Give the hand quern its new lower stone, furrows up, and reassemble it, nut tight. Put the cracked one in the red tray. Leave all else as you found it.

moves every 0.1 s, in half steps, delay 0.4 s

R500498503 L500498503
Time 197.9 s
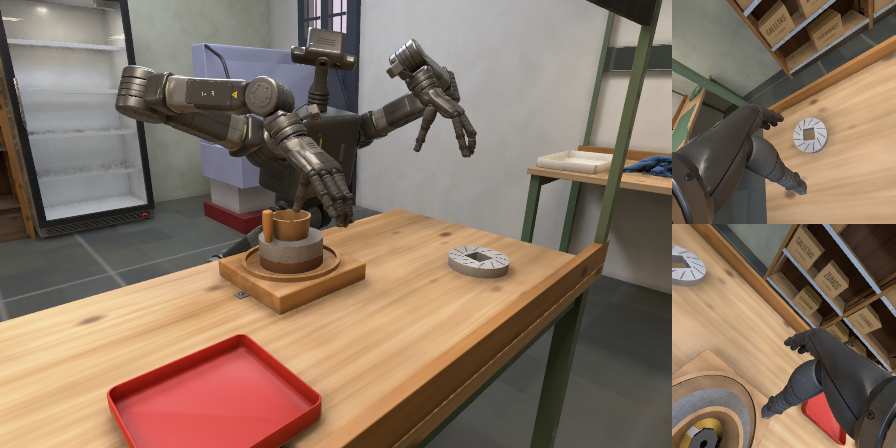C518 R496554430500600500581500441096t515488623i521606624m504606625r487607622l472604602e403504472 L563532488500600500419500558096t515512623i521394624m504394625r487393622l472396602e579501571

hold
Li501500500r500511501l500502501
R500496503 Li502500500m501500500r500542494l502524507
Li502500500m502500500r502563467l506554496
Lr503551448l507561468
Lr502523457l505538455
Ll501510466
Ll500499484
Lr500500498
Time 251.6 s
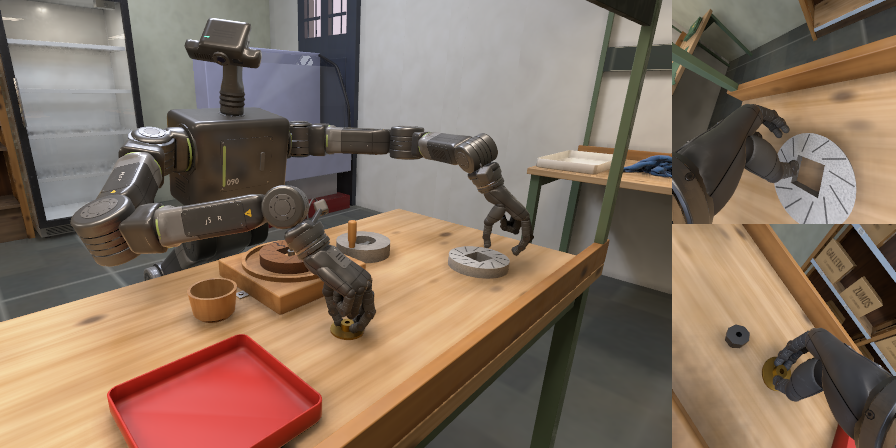C518 R508594404500600500594500465014t515531624i524558626m506560625r490542556l478542551e407557415 L598585471488599503404488525047t515484624i524422625m506422626r490459566l478461560e552536551

hold
R499498501t500506499i499497499m500497499
R499500501t500501500i500499500m500499500
Rt500499500i500501500m500501500
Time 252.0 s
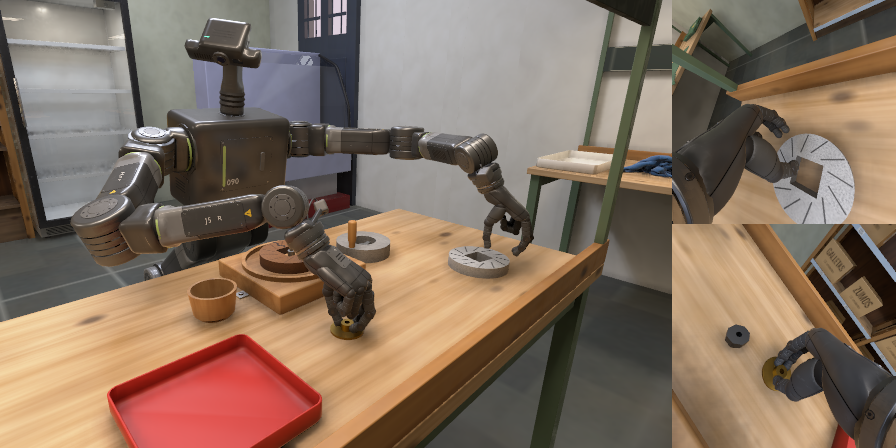C518 R508594404500600500594500465014t515531624i524558626m506560625r490542556l478542551e407557415 L598585471488599503404488525047t515484624i524422625m506422626r490459566l478461560e552536551

Rt500499500i500502500m500502500
Rt500498500i500503500m500503500
R499496501t500498500i500504500m500503500
R499484501t500493500i500513500m500510500r500500503l500500502
R497468503t501494500i500512500r500499504l500499503
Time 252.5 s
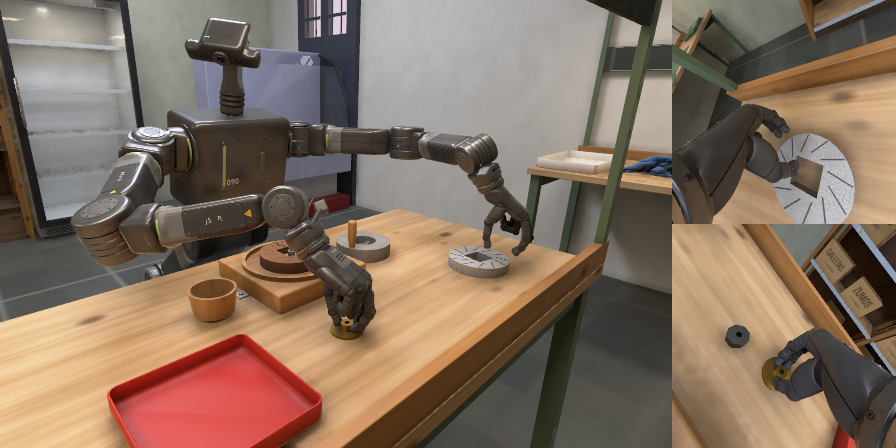C518 R508594404500600500594500465017t514528624i524559625m506562626r490542556l478542551e407558415 L598585471488599503404488525047t515484624i524422625m506422626r490459566l478461560e552536551

R496452507500498500500t501497500i500507500m500505500r500497504l501498506
R494446516499496501500i500501500r500499505
R487442534500492503500t500501500r500499505l500500503
R481444556502490504500r500500504l500500502e498472493
R473446576502486504500l500500502
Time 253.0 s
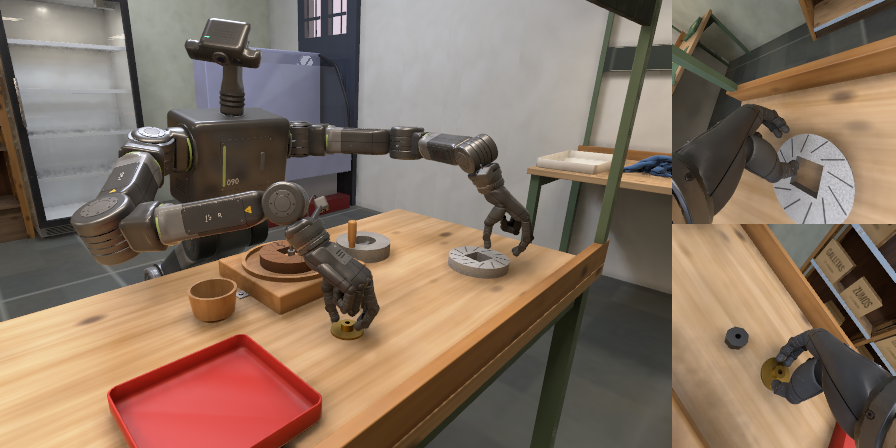C518 R508590404500600500594500465034t515522624i524571625m506571626r490542559l478541553e408555414 L598585471488599503404488525047t515484624i524422625m506422626r490459566l478461560e552536551

R467450589500482506500t500497500i500503500m500503500r500500502
R466456596502482507500t500493500i500507500m500507500r500500501
R466462599503480508500l500499501
R466468602503480508500
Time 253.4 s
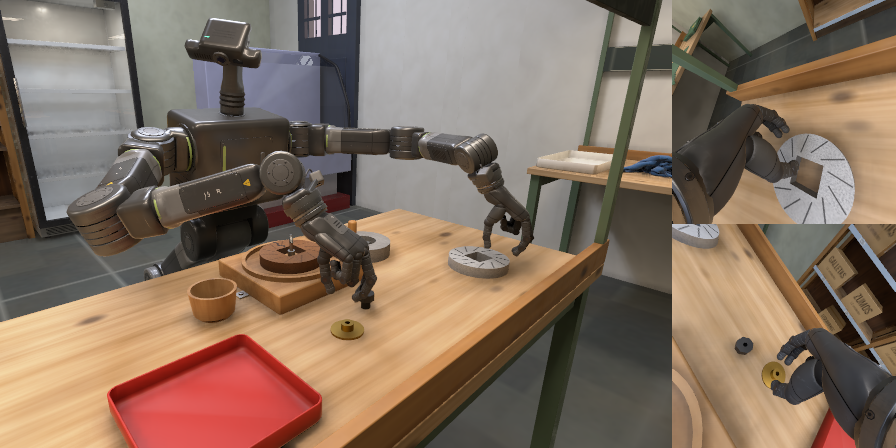C518 R506579413498600500596502470033t515523624i524571625m506571626r490540565l478540558e407550413 L598585471488599503404488525047t515484624i524422625m506422626r490459566l478461560e552536551

R466474602502480507500e516482501
R466480596502482507500
R470486586502482507500
R477498566502486504500
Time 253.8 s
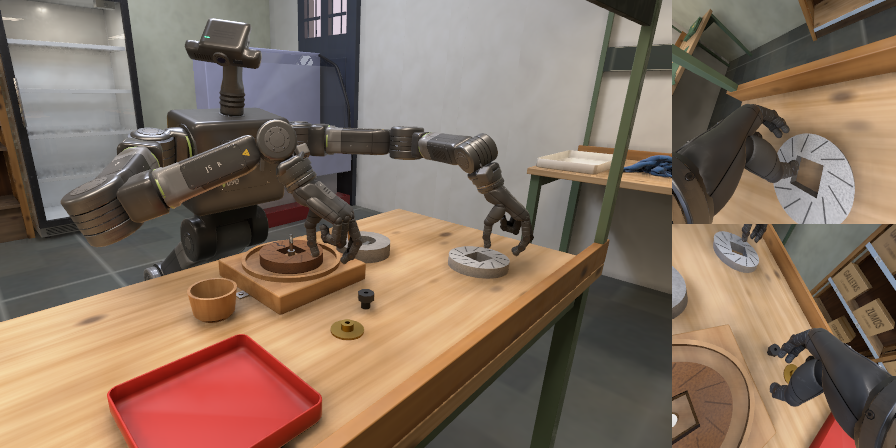C518 R498570435493600500599507486046t515517624i524578626m506577626r490540566l478539560e408547412 L598585471488599503404488524047t515484624i524422625m506422626r490459566l478461560e552536551

R486508542502492504500
R491530519
R496546507
R497558500
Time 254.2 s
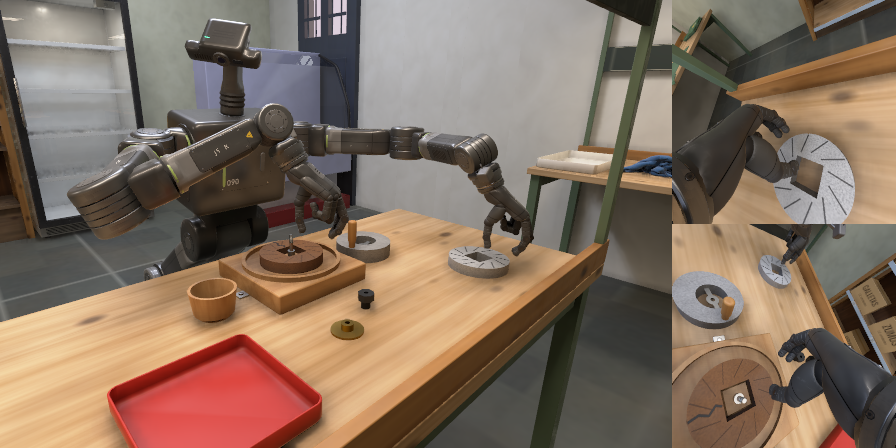C518 R492567452489599500599511497046t515516624i524578625m506578626r490540566l478539560e411545413 L598585471488599503404488525047t515484624i524422625m506422626r490459566l478461560e552536551

R497554500
R497532500
R496512502
R497500500t500498501
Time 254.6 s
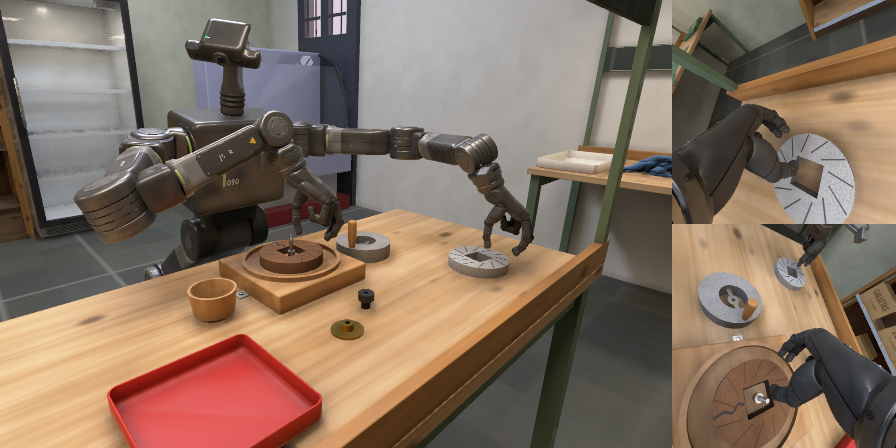C518 R491575455487599500599513499046t515516624i524578625m506578626r490540566l478539560e411550413 L598585471488599503404488525047t515484624i524422625m506422626r490459566l478461560e552536551

hold
Rt500497501
R497504500t500506500i500495500m500495500
R497516500
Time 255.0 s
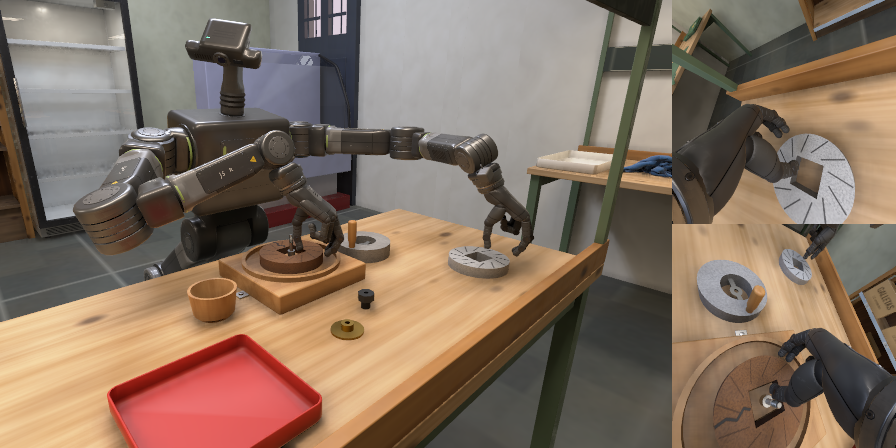C518 R491581455487599500599513499046t515517625i524578625m506578626r490540566l478539560e410552414 L598585471488599503404488525047t515484624i524422625m506422626r490459566l478461560e552536551

R497518500i500495500m500494500
R497510500t500505500i500494500m500498500
Rt500505500i500499500m500500499
hold
Rt500503499i499497499m500498499
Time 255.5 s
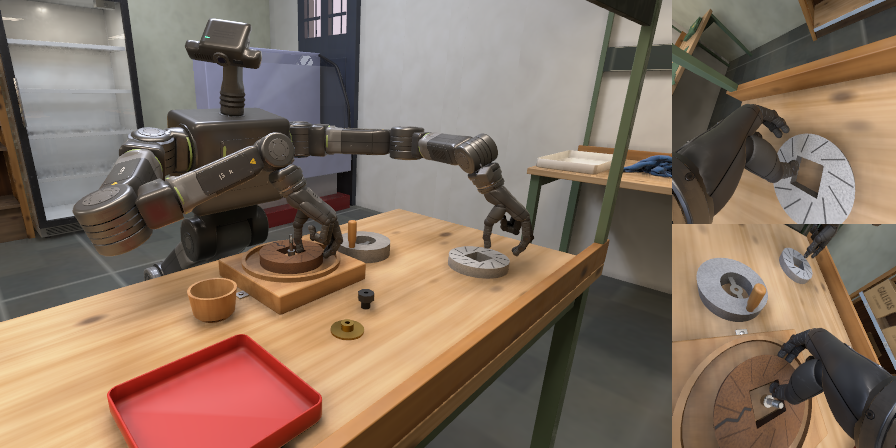C518 R491583455487599500599513499037t515521625i524574626m506574626r490540566l478539560e409554414 L598585471488599503404488524047t515484624i524422625m506422626r490459566l478461560e552536551

Rt501516496i499489498m500491498r500500499l501501498
Rt503530490i498482496m500484496r500500497
Rt505540483i497478494m500480493l501500497
Rr500500497l501500497
Rm499482493r500500497
Ri498479494r500500497l500500498
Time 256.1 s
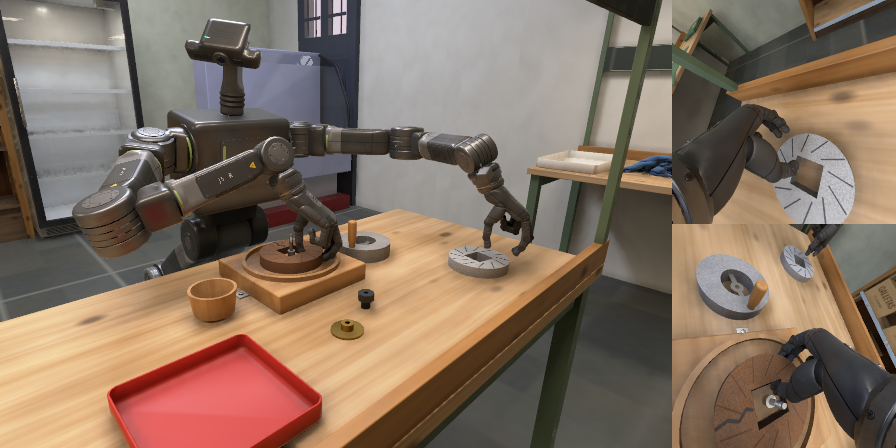C518 R491583455487599500599513499033t515524625i524572625m506572625r490540565l479539559e409554414 L598585471488599503404488525047t515484624i524422625m506422626r490459566l478461560e552536551

Rr500500497l500500498
R500496500499500501500
R500490500500500506500r500501497l500501498
R500480500499500507500
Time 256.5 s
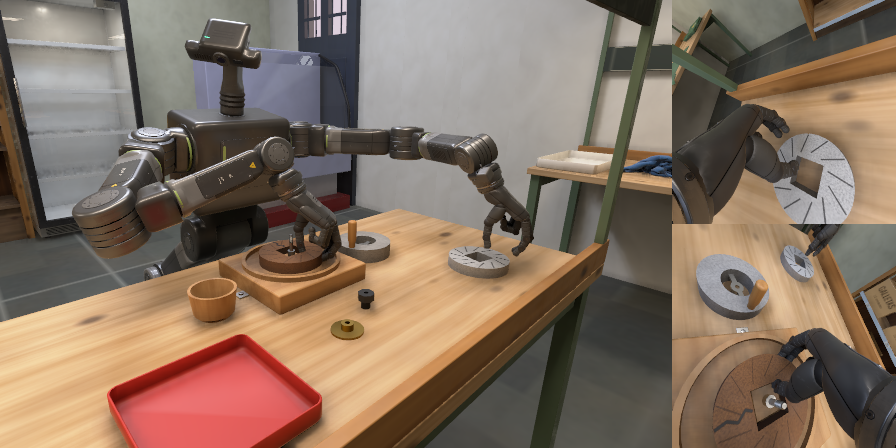C518 R491584455487599500599513499030t514526624i524571625m506571625r490540562l479540556e409554414 L598585471488599503404488525047t515484624i524422625m506422626r490459566l478461560e552536551

R500468500500500506500
R499450501499500504500r499501498l500501498
R499432501
R499422501500500503500
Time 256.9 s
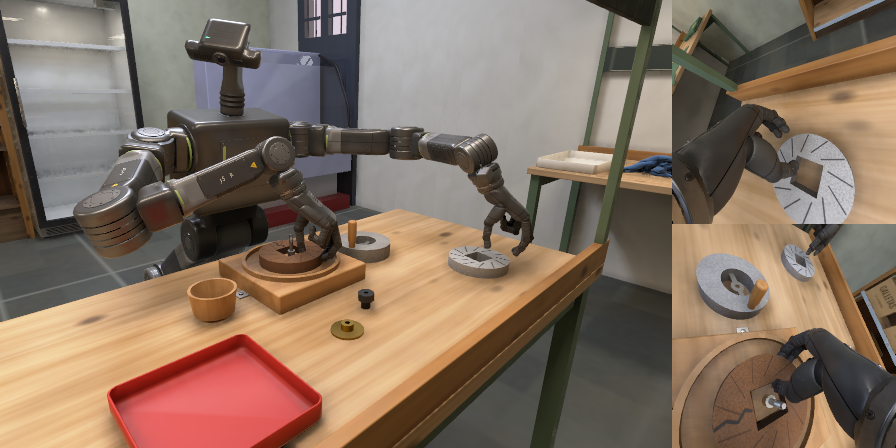C518 R491583455485599500599515499030t515526624i525571625m506571625r490540558l479540553e411553414 L598585471488599503404488525047t515484624i524422625m506422626r490459566l478461560e552536551

R499430499r500502499e514458499
R497448489e503468497
R494462468500502503500e488480495
R488476442500506503500e473492491
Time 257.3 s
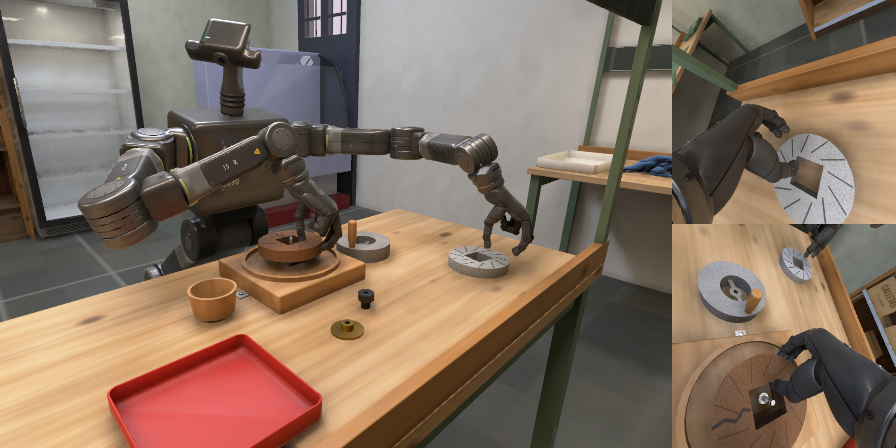C518 R491573455483599500599517499030t515526624i525571625m506571625r490541556l478541551e414547414 L598585471488599503404488525047t515484624i524422625m506422626r490459566l478461560e552536551

R485484419500508503500e460496490
R483492403500510503500e454500491
R481496393499510501500e450502492
R480500392499510501500e456504495
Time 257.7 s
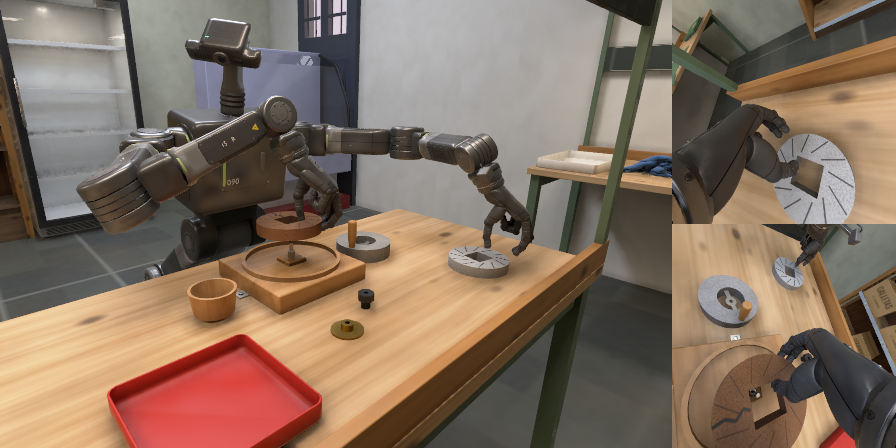C518 R490564449483599500598517497030t515526624i525571625m506571625r490543556l478541551e411542413 L598585471488599503404488525047t515484624i524422625m506422626r490459566l478461560e552536551

R481502393500510503500e463502496
R481504393500510503500
R481506393500510503500
R480506392499512501500
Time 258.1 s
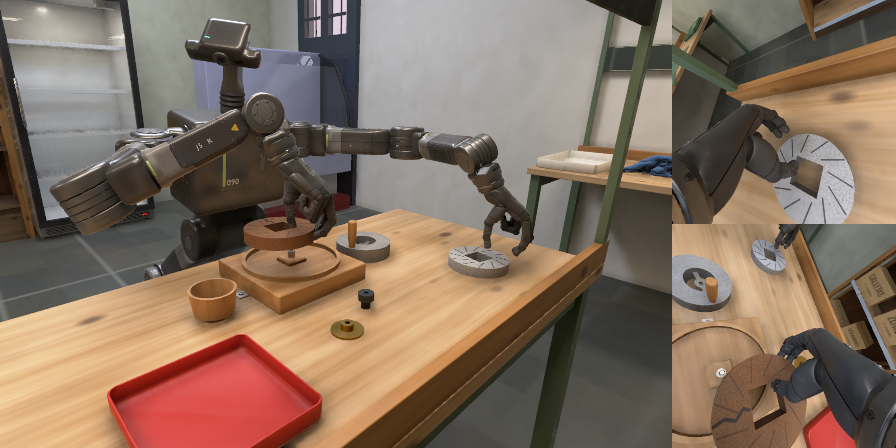C518 R487564430483599501598517491030t515525624i525571625m506571625r490543556l478541551e401543411 L598585471488599503404488525047t515484624i524422625m506422626r490459566l478461560e552536551

R481510393499512501500
R481512393497510503500
R482512396499510504500
R483514395500510503500
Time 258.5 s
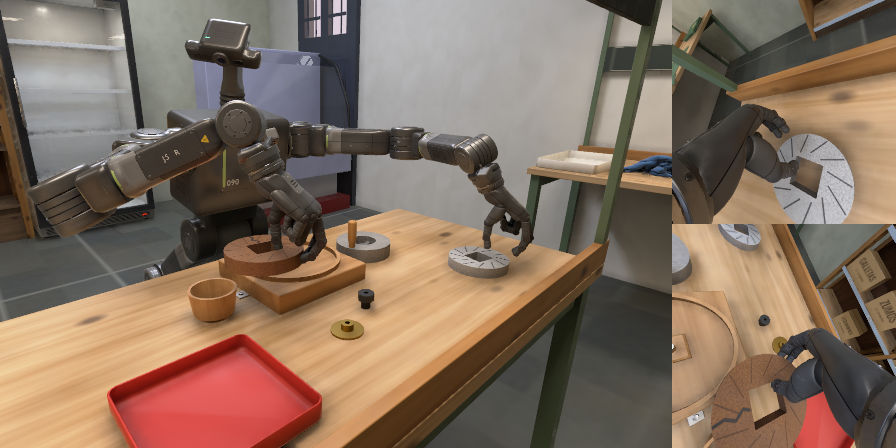C518 R483566407483598503597517484030t515525624i525571625m506571625r490543556l478541551e395544411 L598585471488599503404488524047t515484624i524422625m506422626r490459566l478461560e552536551

R484514396499510501500
R483518397499510501500
R483520400499510501500
R483522409499510501500
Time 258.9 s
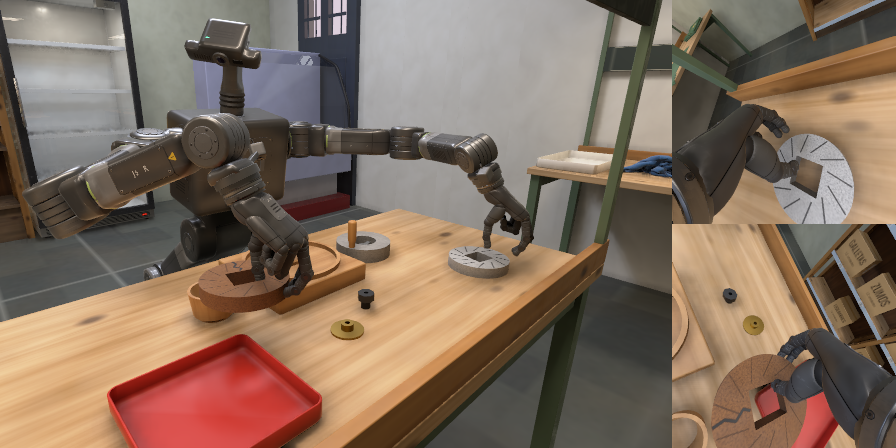C518 R479570384483598504596518476030t515525624i525571625m506571625r490543556l478541551e395544411 L598585471488599503404488524047t515484624i524422625m506422626r490459566l478461560e552536551

R488522424499508501500
R494520448
R496518469497502503500
R498510487
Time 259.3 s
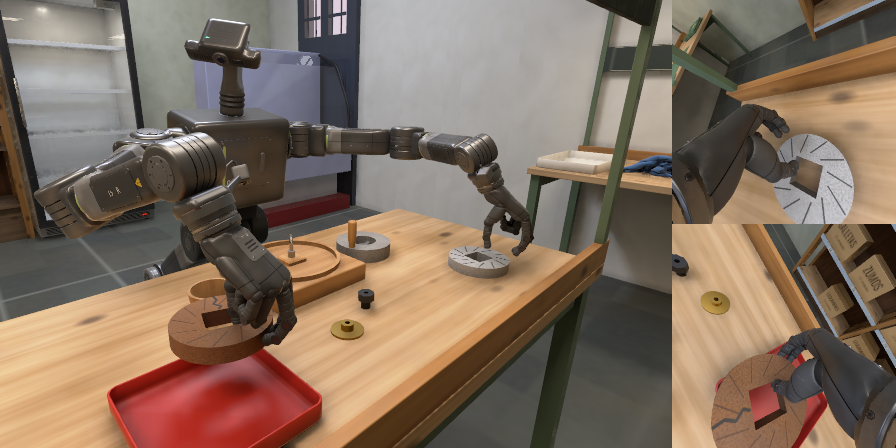C518 R476576362484598506594517470030t515525624i525571625m506571625r490543556l478541551e402543411 L598585471488599503404488524047t515484624i524422625m506422626r490459566l478461560e552536551

R500500497500502503500
hold
hold
hold
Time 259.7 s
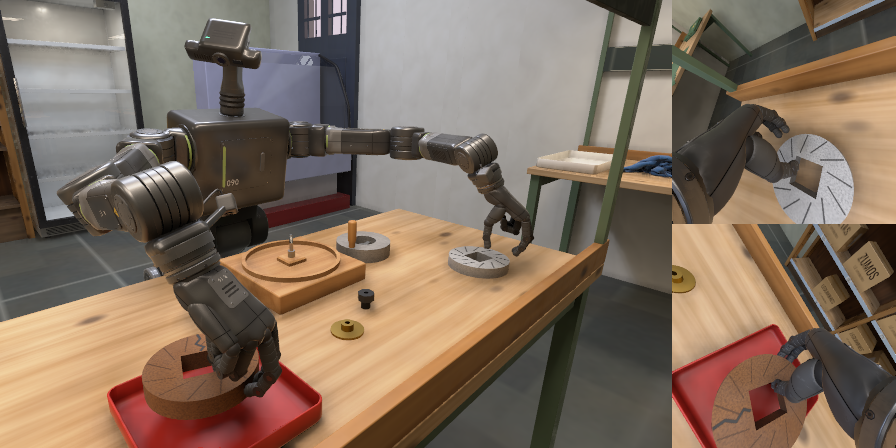C518 R474582351484599506593517467030t515525624i525571625m506571625r490543556l478541551e408543412 L598585471488599503404488524047t515484624i524422625m506422626r490459566l478461560e552536551

hold
hold
R499492507
R499490510
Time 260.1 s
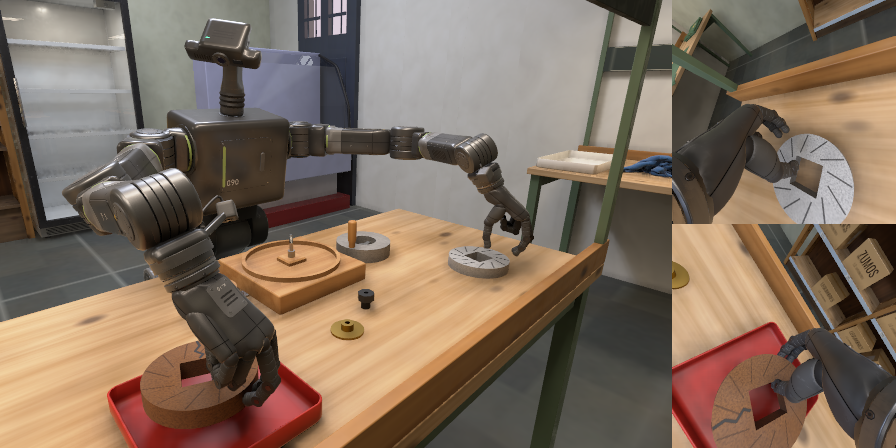C518 R474583351484598506592517466030t515525624i525571625m506571625r490543556l478541551e409542412 L598585471488599503404488524047t515484624i524422625m506422626r490459566l478461560e552536551

hold
hold
hold
R502498507 L499508504
R505504507 L500520506
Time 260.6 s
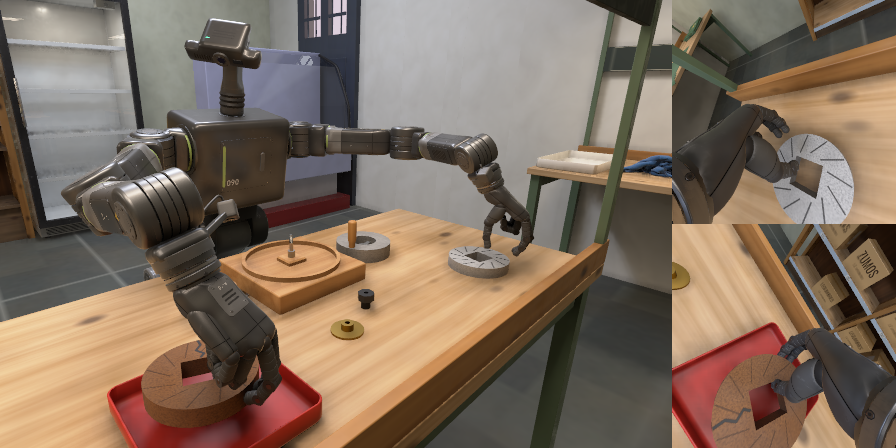C518 R474582351484598506592517466030t515525624i525571625m506571625r490543556l478541551e408543412 L598585471488599503404488524047t515484624i524422625m506422626r490459566l478461560e552536551

R503516506 L502530507
R502524504e507506504 L502532504t500497500i500503500m500503500
R499528504e503508503 L500528503t500495500i500505500m500506500
R499524504500500500500e502510504 L499520501i500505500
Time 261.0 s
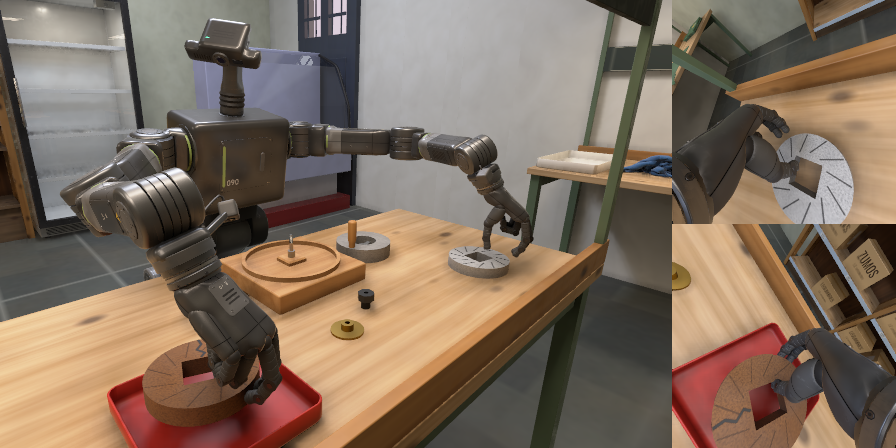C518 R475584352484598506592517466030t515525624i525571625m506571625r490543556l478541551e409543412 L598587471488599503404488525047t515484624i524422625m506422626r490459566l478461560e552537551

R497516506e499510504 L499510504t500496500i500505500m500506500
R497508506499500499500e499508504 Lt500496500i500505500m500506500
R497502506e502504504 Lt500496500i500501500m500501499
R499494504500500500500e507498504 Lt500500499i500501500m500502499
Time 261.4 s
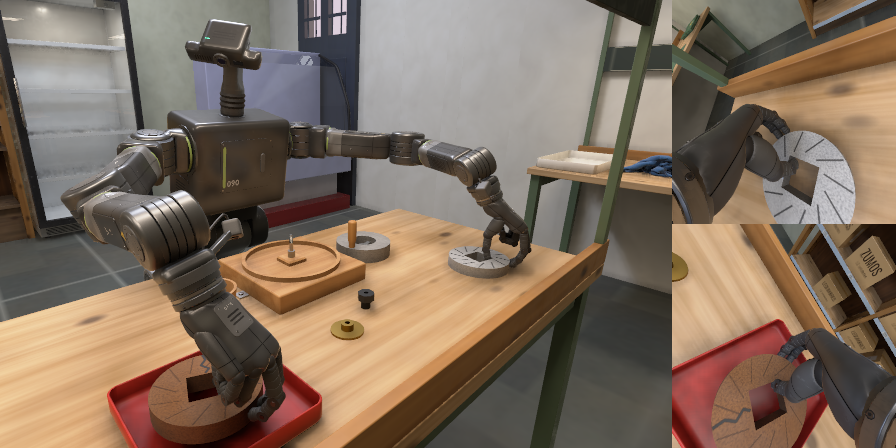C518 R475591351484599506592517466030t515525624i525571625m506571625r490543556l478541551e407546412 L599593471488599503404488524038t515480624i524426625m506427626r490459566l478461560e552540551

Re510498504 Lt501486497i499508498m500509497r500500499l501499498
Lt502472491i498516496m500517494r500500497l501500497
Lt504463486i498521494m499521492l501500497
Lr500500497l501500497
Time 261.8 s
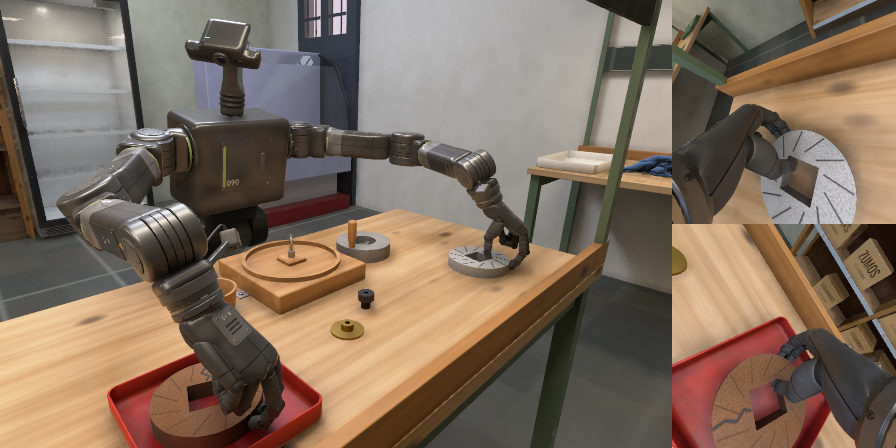C518 R475592352486599505593515466030t515526624i525571625m506571625r490543556l478541551e406548412 L599594471488599503404488525035t515478624i524428626m506428626r490459566l478461560e552540552

Lt504464486i498520494m499521492r500500497
Rt506538484i496478493 Li497520494l500500498
Lr500500497l500500498
hold
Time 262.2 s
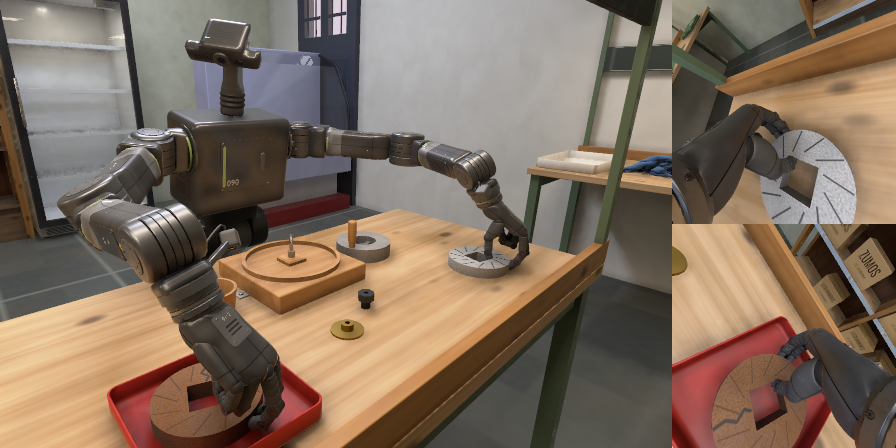C518 R475592352485599505593515466030t515526624i525571625m506571625r490543556l478541551e406548412 L599594471488599503404488525030t515475624i524430625m506430625r490459562l479461556e552540551

Lt504464485r499499497l500499498
hold
hold
R500500503499500499500t502521494i499489497m500492497 L499490501502500504500r500499498l500499499
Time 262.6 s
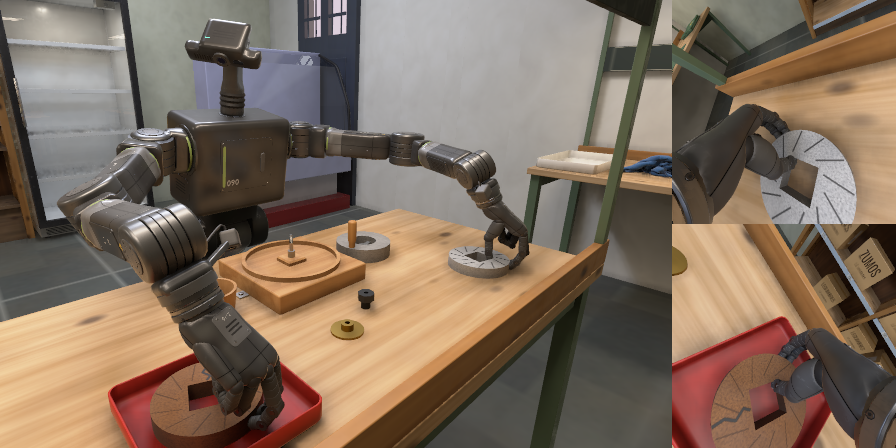C518 R475592352485599505593515466030t516526624i523571625m506570625r490543556l478541551e406548412 L599594471488599503404488525030t515475624i524430625m506430625r491460559l479461554e552540551

R500502503t499500500i500499500m500499500 L499484501503500508500
Rt500499500i500501500m500501500 L494470500502500510500
Rt500499500i500502500m500502500 L487456499500498506500
Rt500499500i500502500m500502500 L466444496500498503500
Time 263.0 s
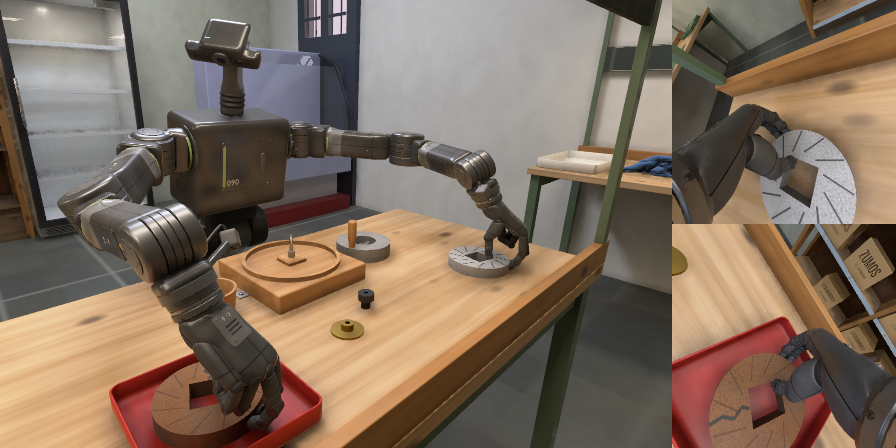C518 R475593352486599505593514466031t516525625i523571625m506570625r490543556l478541551e406548412 L599594471486599504404486525030t515475624i523430625m506430625r490458557l478459552e552540551

R494498503t500499500i500503500m500503500 L446436494500496503500e499470501
R494484503t500491499i500507500m500508500r500499504l500500502 L425432490500496503500e499466499
R497468503t499491499l500499503 L408436488500494503500t502463484m500519492r500499499l500499499e497470497
R499454504t499495500i501503500m501504501r500498507l501498506 L395446487500494503500e497476489
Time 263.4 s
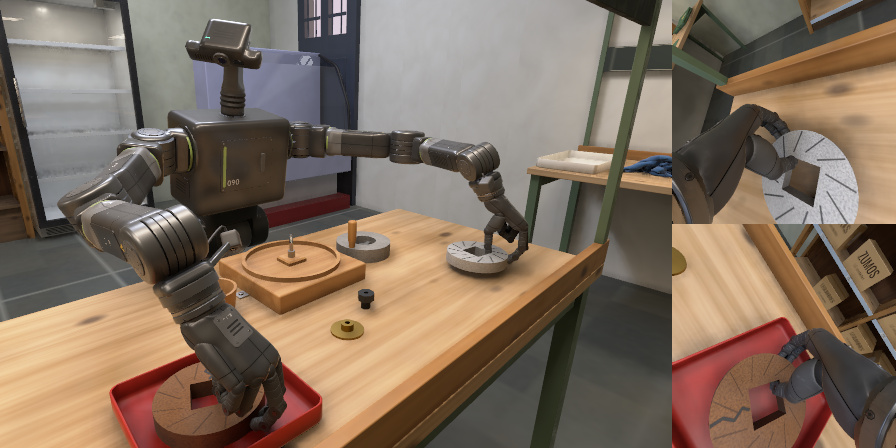C518 R475593352486599505593515466036t516522625i523573626m506573625r490543556l478541551e406548412 L596588471484599504404483524030t516476624i523430625m506431625r490458556l478459552e552537550

R502450507t499500500i501499500m501499500 L390450486500494503500e495478482
R509454519i500498500r500500503l500500503 L389454485502494504500e490476472
R520464537500500497500i500498500m500498500r500500502l500500502 L390456486502492504500e489480468
R532474560498500496500t500501500r500500502l500500502 L389458485502492504500e486480460
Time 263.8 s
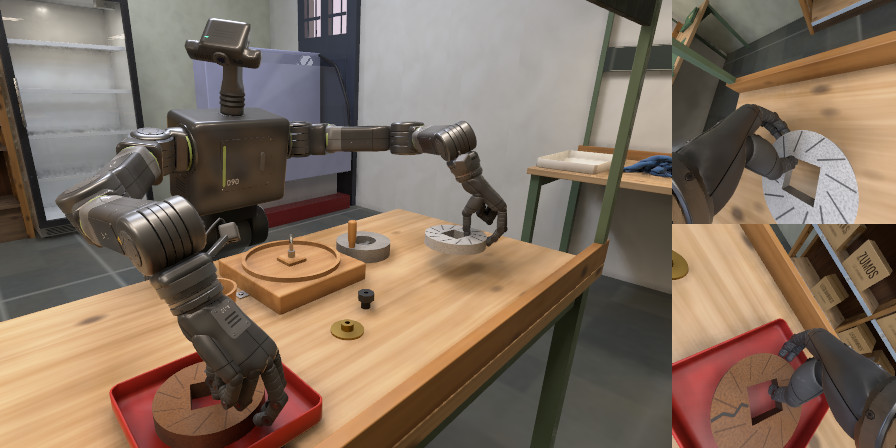C518 R475588352486599505593515466051t515514624i523580626m506580625r490541560l478540554e406546412 L578576468484599503403484520030t516476624i523430625m506431625r490457556l478458551e552531551

R543484577498500493500t500503500i500497500m500498500r500499503 L386464485502492504500e483480454
R555488588497500492500t500505500i500495500m500495500 L385464484500494503500e478468453
R556496595498500493500i500495500m500495500 L386468485500494503500e471444454
R558502597498500493500t500504500i500496500m500495500 L388472486502494504500e463426455
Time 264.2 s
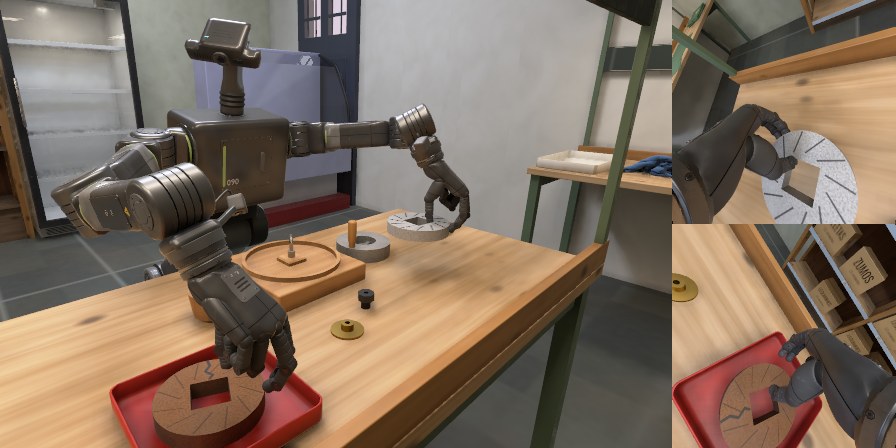C518 R479581359487599504593513466047t515516624i524578626m506578625r490541564l478539558e403545411 L555568465484599502403483515030t516476624i524431625m507431625r490457555l478458551e550527546

R558504597498500493500m500498500 L388472486500494503500e453418451
R556508595498500493500t501514497i499492498m500494498r500500498l501500499e513512504 L385478486500492503500e447430448
R556510593498500493500t500501500i500498500m500499500r500500499l500500501e524516506 L386482485500492503500e441438446
R553512587498500493500i500501500r500501500e529518507 L388488486500492506500e441456446
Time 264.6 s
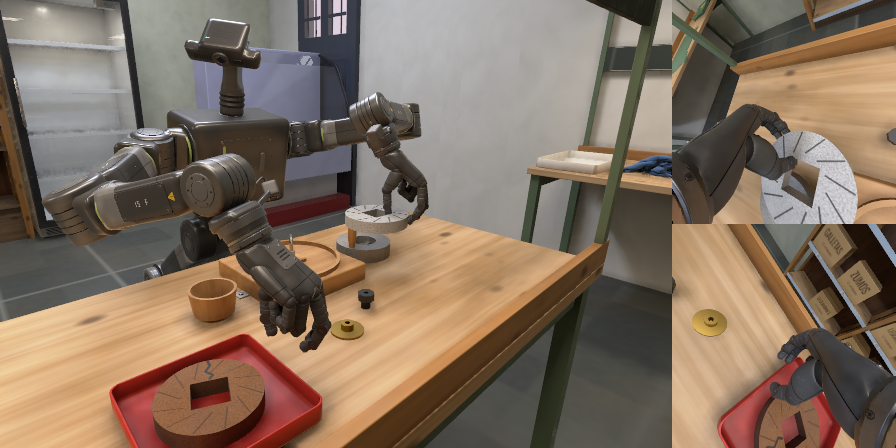C518 R491580377493600502594508465037t515520624i524572626m506572625r490540566l478539559e401548412 L531563461484599502402483510030t516476624i524431625m507431625r490457555l478458551e545516537

R547518579497500494500r500500501 L395494487500494506500e447478446
R534520558498500496500 L413504491500496503500e460500452
R524518541500500497500m500501500 L432510492500496503500e469508460
R511512521 L457524496e482514472
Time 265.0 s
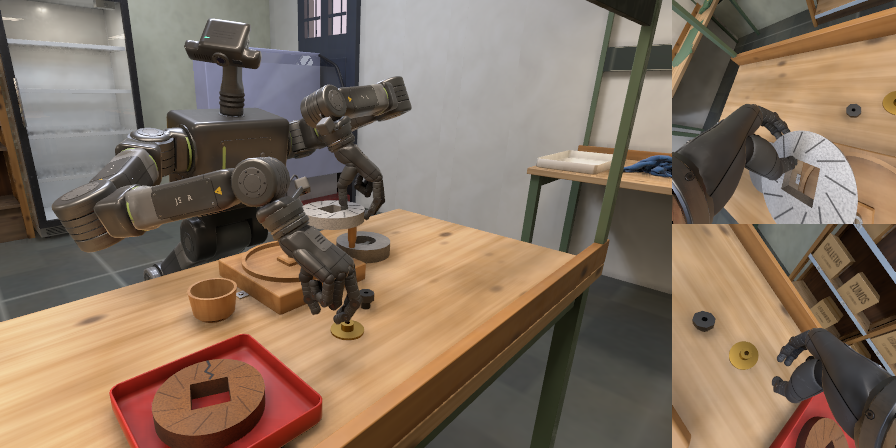C518 R503583396498600501594503465029t515525624i523569625m506570625r490540565l478539560e405551413 L507561458484599501401484505030t516476624i524431625m507431625r490457555l478458551e532503526

R505500510499500499500 L477534498e491516481
L492550503
L497558503
L500554503
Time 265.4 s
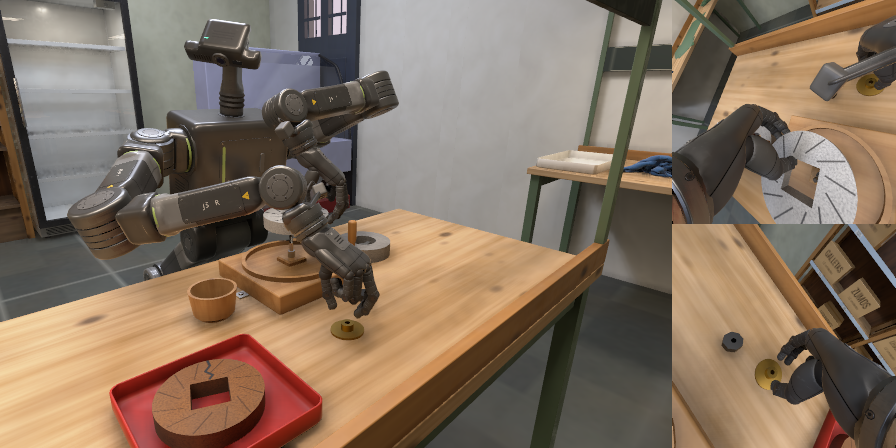C518 R508587404500600500594500465033t515523624i523571625m506571625r490540566l478539560e408554414 L492564455483599501401483502030t516476624i524431625m507431625r490457555l478458551e525503517

L500538503
L500514503
hold
hold
